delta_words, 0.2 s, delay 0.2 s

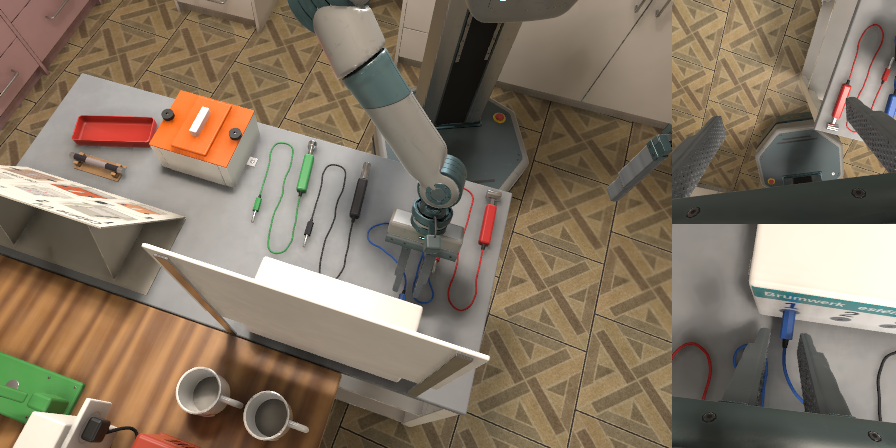R 136 919 285, -13 90 -41, -95 1 32, 30. L 486 640 353, 0 100 0, -100 0 -9, 128. Base. Camera 995, -1 91 42, 100 1 0

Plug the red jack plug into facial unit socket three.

R right 57 up 13 away 79 tipaway 1 L up 1 away 1 tipaway 0 B500500500
